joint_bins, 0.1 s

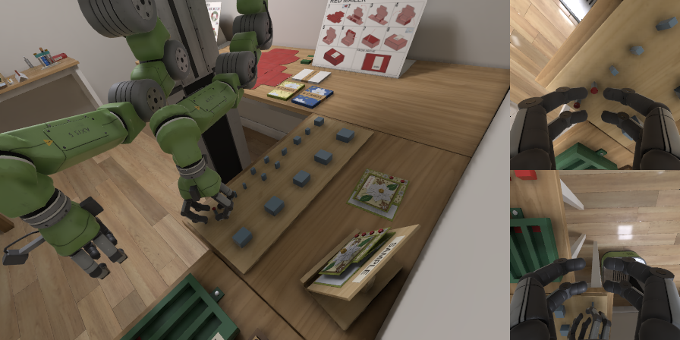R joints 56 -28 97 41 123 146 -114, 300 -516 910, 0 4 -100, -100 -1 0, 22, tips 18 -19 131, 18 19 130, -18 19 131, -18 -19 130. L joints -64 22 40 38 38 -119 -31, 325 -297 829, 5 -4 -100, 71 71 1, 19, tips 19 18 130, 18 -17 131, -18 -18 131, -18 17 131. Torso joints 682. Base. Camera 731 -429 1312, -60 43 -67, 70 69 -18

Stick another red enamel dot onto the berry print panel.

128 128 128 128 128 128 128 44 128 128 128 128 128 128 128 128 128 128 128 128 128 128 128 128 128 128 128 38 128 128 128 128 128 128 128 128 128 128 128 128 128 128 128 128
